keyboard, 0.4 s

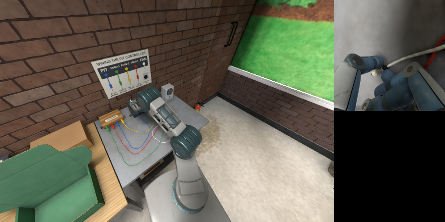R -57 734 668, 50 79 35, -86 51 8, 3, tips 0 -27 161, -17 0 124, 0 -5 145, 23 0 95. Base. Camera 738, 0 72 70, 100 0 0

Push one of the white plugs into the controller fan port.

> x3 thumb 0 16 -8
